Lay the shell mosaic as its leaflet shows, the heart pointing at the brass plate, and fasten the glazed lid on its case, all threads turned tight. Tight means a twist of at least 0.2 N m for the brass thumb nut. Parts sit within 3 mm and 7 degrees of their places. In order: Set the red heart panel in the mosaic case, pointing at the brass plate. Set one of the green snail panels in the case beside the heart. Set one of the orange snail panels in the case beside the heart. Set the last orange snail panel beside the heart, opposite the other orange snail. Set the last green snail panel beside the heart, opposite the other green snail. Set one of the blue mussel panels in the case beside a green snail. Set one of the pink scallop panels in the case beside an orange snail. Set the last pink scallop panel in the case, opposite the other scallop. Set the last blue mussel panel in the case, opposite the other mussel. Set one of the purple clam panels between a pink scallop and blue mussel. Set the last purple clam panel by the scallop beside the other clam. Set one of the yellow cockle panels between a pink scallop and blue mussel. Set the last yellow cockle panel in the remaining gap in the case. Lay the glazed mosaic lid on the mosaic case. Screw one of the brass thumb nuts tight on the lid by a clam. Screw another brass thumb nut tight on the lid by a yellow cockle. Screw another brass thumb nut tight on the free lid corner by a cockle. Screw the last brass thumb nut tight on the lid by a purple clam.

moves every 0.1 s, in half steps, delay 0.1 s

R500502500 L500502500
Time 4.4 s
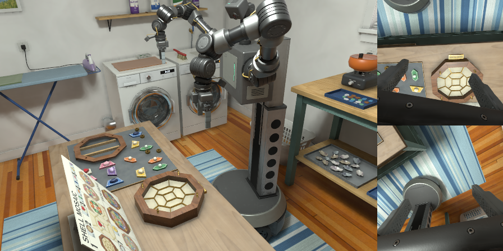C527 R454605689500600500479500598110e496535734 L510621501500600500521500402110e568527491

R500498500 L500498500
R500486500e503480497 L500486500e503480503
R500472500e502464499 L500470500e503464503
R503456500e502452499 L501456502e503452503
R503448500e505448496 L501448502e505448506
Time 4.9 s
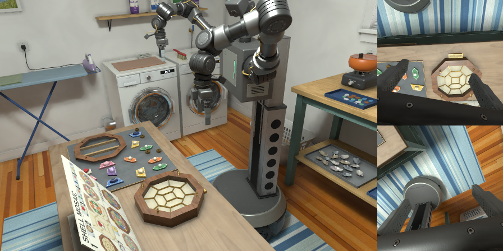C527 R454600689500600500479500598110e496532734 L510616501500600500521500402110e568523491

R500448500e506448495 L501450502e507450508
R500456500e505452496 L500456500e504452505
R500462500e502454499 L500462500e501456502
R500462500e502454499 L499460498e501454502
R500462500e502454499 L500460500e503454503
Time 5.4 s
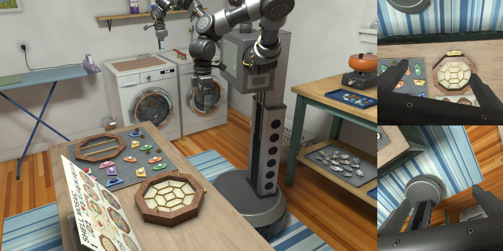C527 R454588689500600500479500598110e496520734 L510604501500600500521500402110e569512492

R500460500e502454499 L500460500e503452503
R501460502e502454499 L500462500e501454502
R500466500e500456500 L500468500e500456500
R500480500e498466501 L500480500e499468498
hold
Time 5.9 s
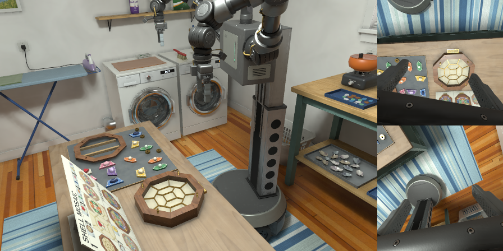C527 R454577689500600500479500598110e496509734 L510594501500600500521500402110e568501492

hold
hold
hold
hold
B501500497
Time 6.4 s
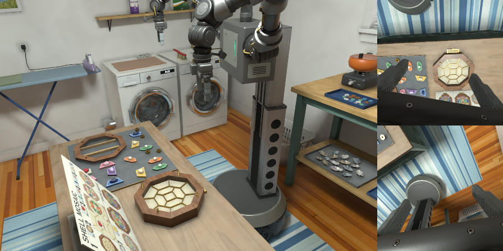C527 R454577689500600500479500598110e496507734 L510593501500600500521500402110e568499491

B505500489
B512500475
R497504503 B519499460
L490504504 B524499447
R494506505 L491502505 B529498438
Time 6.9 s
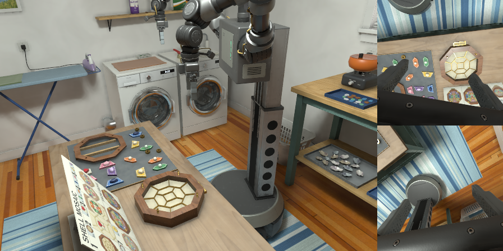C527 R455577698500600500487500599110e499507739 L495593506500600500513500401110e555499492

B533498431
L500500503 B536498425
R503502503 B537497422
B536497421
B535498426
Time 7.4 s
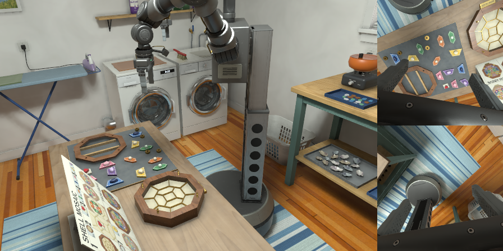C527 R460577728500600500514500599110e513507755 L448593532500600500486500401110e505499502

R501504502 B532498435
B528498442
L505502496 B522499451
B516499466
R502500496 L505502496 B509499480
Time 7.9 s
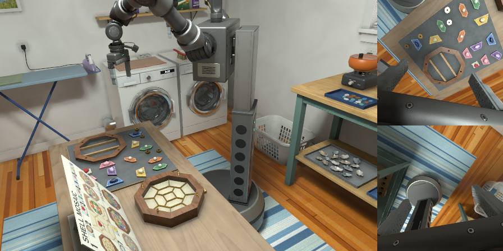C527 R470577750500600500533500594110e529508766 L419593560500600500467500406110e463499522

hold
R500498494 L505502493
hold
hold
hold
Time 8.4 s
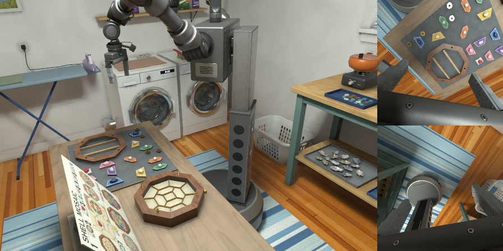C527 R472577752500600500536500593110e532507767 L415593564500600500464500407110e458499525

hold
R501504502
hold
hold
hold
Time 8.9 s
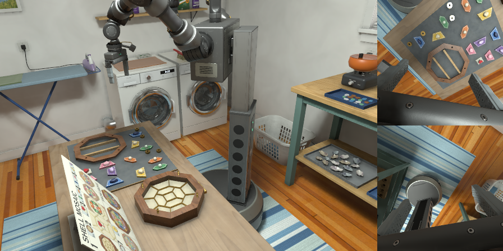C527 R472577753500600500536500593110e532507768 L415593565500600500464500407110e458499525

hold
L500502500
L500502494
L498502486501498502500
L499502477505496503500
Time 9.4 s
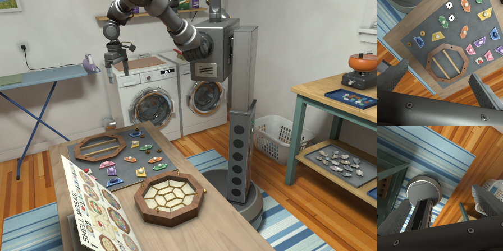C527 R472577753500600500536500593110e532507768 L415593564500600500464500407110e458499524

L498504470507496505500
L498506462508494503500e529512464
L499508456508494503500e534514460
L502510453511494504500e537524452
L503516452512494505500e539534445
